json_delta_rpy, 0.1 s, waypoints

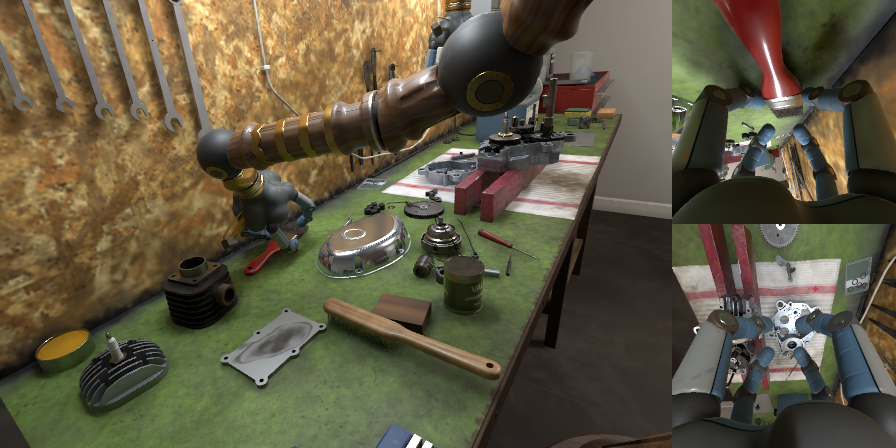R 613 -354 267, 2 2 -100, 68 -73 0, 49, tips 0 -34 179, 35 0 179, 0 35 179, -35 0 179. L 815 107 37, 21 -59 -78, 73 63 -27, 58, tips 0 45 178, 42 -5 177, 0 -33 174, -33 0 174. Camera 217 641 387, 59 -70 -41, -79 -61 -10

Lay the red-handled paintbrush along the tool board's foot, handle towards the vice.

{"right": {"position": {"x": 0.2, "y": -0.3, "z": -0.4}, "thumb": {"thumb_x": 0.0, "thumb_y": 0.4, "thumb_z": -0.2}, "index": {"index_x": 0.4, "index_y": 0.0, "index_z": 0.1}, "middle": {"middle_x": 0.0, "middle_y": 0.4, "middle_z": 0.1}, "ring": {"ring_x": -0.4, "ring_y": 0.0, "ring_z": 0.1}}, "left": {"position": {"x": 12.4, "y": -3.6, "z": -1.5}, "rotation": {"roll": 0.9, "pitch": -2.8, "yaw": -8.3}, "grip": 0.19, "thumb": {"thumb_x": 0.0, "thumb_y": -13.3, "thumb_z": -5.2}, "index": {"index_x": -13.7, "index_y": 15.2, "index_z": -5.0}, "middle": {"middle_x": 0.0, "middle_y": 5.4, "middle_z": -2.0}, "ring": {"ring_x": 5.4, "ring_y": 0.0, "ring_z": -2.0}}}
